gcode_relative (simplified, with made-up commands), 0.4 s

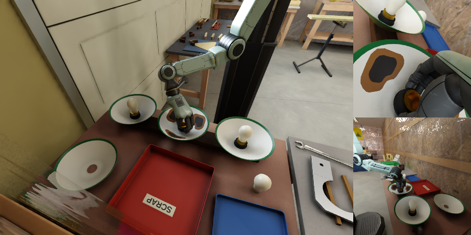R 483 -261 882, 1 0 -100, 66 75 0, 45, tips 20 23 149, 31 86 150, 8 88 150, -13 52 68. Base. Camera 1023 -114 1460, -69 -23 -69, -32 95 -1

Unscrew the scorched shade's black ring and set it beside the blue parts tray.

G91 G1 X-0.2 Y0.2 Z0.1 A0.1 B0.0 C38.7 S29.6
